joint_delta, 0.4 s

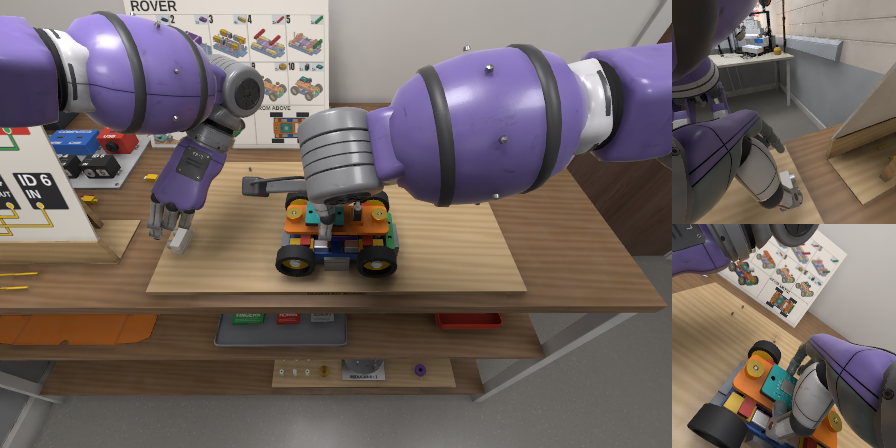R joints 124 22 -105 114 50 -79 100, 499 16 886, 0 2 -100, 100 1 0, 25, tips 18 20 107, 17 74 107, 6 46 63, -10 43 56. L joints 127 23 -122 67 109 -112 -136, 503 264 887, 5 50 -86, 100 -9 0, 37, tips 15 -11 124, 15 -82 125, 6 -43 75, -10 -40 66. Torso joints 377. Base. Head 0 50. Camera 179 0 1252, 64 0 -77, 0 -100 0

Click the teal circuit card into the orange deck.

R486497492493484506504485t500518494i502484494m500500500r500500500 L499499500497500500498501t500501500i501500500m500500500r500500501 B500500500
